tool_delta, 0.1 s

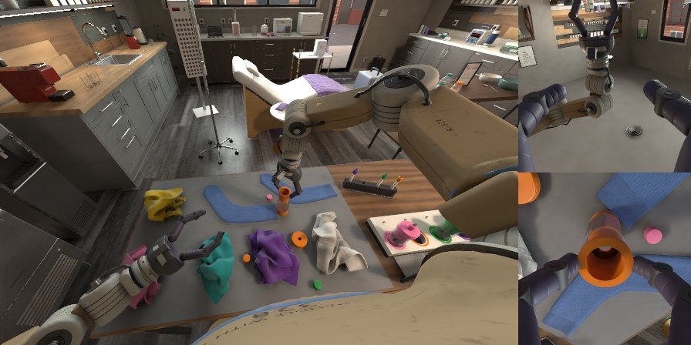R 101 524 406, 0 100 -1, -73 0 68, 43, tips 0 -29 146, 0 30 146. L -131 426 220, 73 0 68, -68 -1 73, 69, tips 0 43 146, 0 -43 146. Base. Head -22 46. Camera 1508, 0 72 69, 100 0 0

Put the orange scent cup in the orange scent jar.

R499500522500500500485t500516496i500476493 L500500500500500500501t500500500i500500500 B500500500
